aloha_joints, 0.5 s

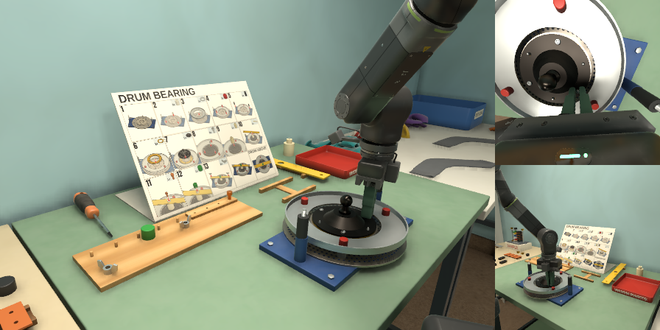R joints 53 33 106 0 41 141, 246 -354 904, 0 0 -100, -24 -97 0, 7. Torso joints 464. Base. Camera 320 348 1239, 24 -91 -34, -96 -27 2
[0.924, 0.579, 1.844, 0.004, 0.715, 2.461, 0.07, 0.464, 0.000, 0.000, 0.000]

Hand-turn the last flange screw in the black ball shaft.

[0.922, 0.576, 1.842, 0.001, 0.725, 2.031, 0.20, 0.464, 0.000, 0.000, 0.000]
